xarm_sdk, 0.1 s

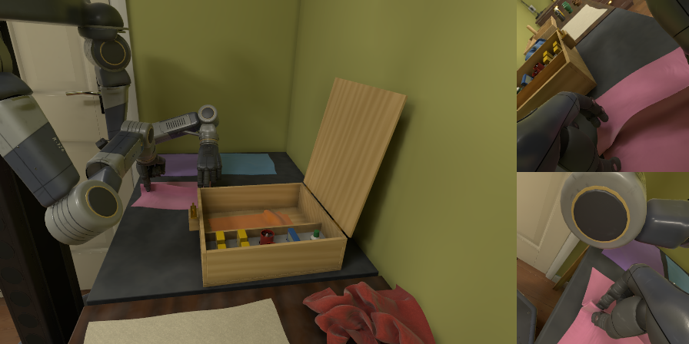R 182 164 28, 0 0 -100, -21 98 0, 0, tips 15 38 125, 16 52 126, 6 45 63, -10 43 56, -22 41 51. L 357 193 24, 0 0 -100, -21 98 0, 52, tips 15 -14 124, 24 -81 126, 6 -81 125, -10 -40 66, -21 -39 60. Base. Camera 579 -656 469, -5 91 -40, 100 8 5
right.set_servo_cartesian([182.1, 164.4, 27.6, -179.9, 0.2, -167.9])
right.set_gripper_position(0)
right.move_thumb(15.1, 38.1, 124.7)
right.move_index(16.5, 51.8, 125.7)
right.move_middle(6.1, 44.8, 62.8)
right.move_ring(-10.0, 43.3, 55.9)
right.move_little(-21.7, 41.5, 51.2)
left.set_servo_cartesian([357.3, 192.9, 24.1, -179.8, -0.2, -167.9])
left.set_gripper_position(461)
left.move_thumb(15.2, -13.8, 124.3)
left.move_index(23.6, -81.0, 125.6)
left.move_middle(6.1, -80.7, 125.4)
left.move_ring(-10.1, -40.4, 65.8)
left.move_little(-21.3, -39.0, 59.9)
base.move(0.0, 0.0, 0.0)

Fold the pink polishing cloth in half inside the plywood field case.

right.move_thumb(17.1, 57.8, 117.1)
right.move_index(20.3, 32.2, 117.0)
right.move_middle(6.1, 44.6, 62.9)
right.move_ring(-10.2, 43.6, 55.7)
right.move_little(-21.2, 41.2, 51.4)
left.set_servo_cartesian([356.7, 192.5, 21.5, -179.7, -0.2, -167.9])
left.set_gripper_position(457)
left.move_thumb(15.2, -15.8, 124.3)
left.move_index(23.6, -77.8, 125.6)
left.move_middle(6.6, -81.5, 125.3)
left.move_ring(-10.1, -40.4, 65.9)
left.move_little(-21.0, -39.0, 60.0)
